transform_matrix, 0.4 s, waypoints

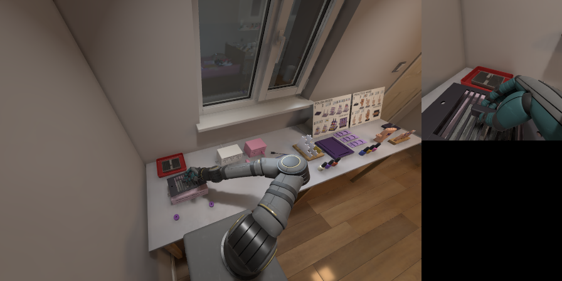R 451 119 116, -1 64 -77, 100 1 0, 8, tips 13 28 105, 22 48 106, 7 50 105. Base. Camera 17 131 818, 68 -24 -70, -33 -94 0
matrix: -0.006 1.000 -0.006 0.451 0.767 0.008 0.642 0.119 0.642 -0.001 -0.767 0.116; gripper: 0.008; thumb: 0.013 0.028 0.105; index: 0.022 0.048 0.106; middle: 0.007 0.050 0.105
base: 0.000 0.000 0.000

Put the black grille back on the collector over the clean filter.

matrix: 0.019 1.000 0.014 0.452 0.767 -0.023 0.642 0.119 0.642 -0.001 -0.767 0.113; gripper: 0.000; thumb: 0.017 0.054 0.094; index: 0.017 0.034 0.100; middle: 0.005 0.038 0.099
